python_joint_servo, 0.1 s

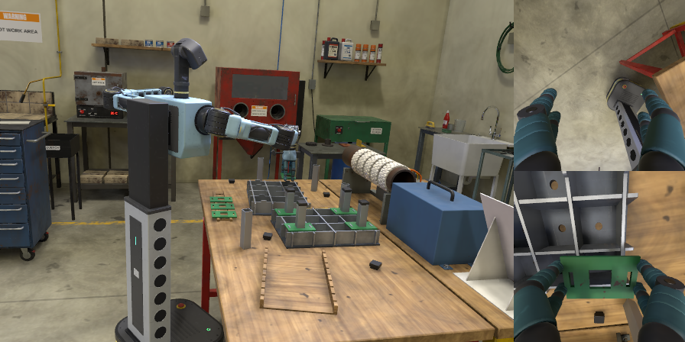R joints 75 28 -80 69 77 -88 -9, 569 -164 102, 0 0 -100, 65 76 0, 95, tips 19 -54 131, 19 57 132, -19 57 132, -19 -55 132. L joints 81 118 -75 120 -83 95 -64, 273 509 232, 0 0 -100, 41 -91 0, 112, tips 19 66 131, 19 -66 131, -19 -66 131, -19 66 131. Torso joints 773. Base. Camera -868 -1456 619, 67 70 -25, 74 -68 6
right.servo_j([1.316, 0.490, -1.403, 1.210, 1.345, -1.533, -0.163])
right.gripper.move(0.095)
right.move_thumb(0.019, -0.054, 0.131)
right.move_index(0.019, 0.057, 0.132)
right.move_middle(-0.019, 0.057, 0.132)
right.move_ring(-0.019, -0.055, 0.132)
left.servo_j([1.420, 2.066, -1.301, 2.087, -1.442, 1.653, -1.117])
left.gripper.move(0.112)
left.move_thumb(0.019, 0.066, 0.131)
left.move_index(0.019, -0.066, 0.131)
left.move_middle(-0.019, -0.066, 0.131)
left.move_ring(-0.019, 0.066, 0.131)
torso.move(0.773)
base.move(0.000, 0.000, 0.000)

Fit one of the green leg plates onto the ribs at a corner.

right.servo_j([1.292, 0.468, -1.411, 1.146, 1.330, -1.490, -0.241])
right.gripper.move(0.080)
right.move_thumb(0.019, -0.019, 0.130)
right.move_index(0.019, 0.005, 0.127)
right.move_middle(-0.019, 0.004, 0.126)
right.move_ring(-0.019, -0.003, 0.125)
left.servo_j([1.420, 2.068, -1.302, 2.087, -1.441, 1.653, -1.118])
